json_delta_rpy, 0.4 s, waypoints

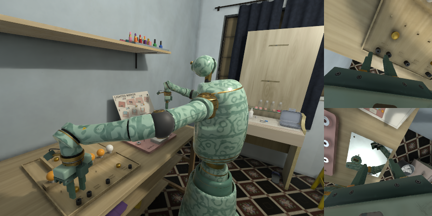R 459 -308 144, 0 -1 -100, 34 -94 1, 61. L 476 651 67, -1 -1 -100, 0 -100 1, 31. Base. Camera 66 972 500, 31 -91 -26, -94 -34 5

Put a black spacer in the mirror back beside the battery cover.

{"right": {"position": {"x": 0.6, "y": 0.1, "z": 0.1}, "rotation": {"roll": 0.2, "pitch": -0.1, "yaw": 0.1}}, "left": {"position": {"x": 0.2, "y": -0.1, "z": -40.0}, "rotation": {"roll": 0.1, "pitch": -0.1, "yaw": 0.5}}}
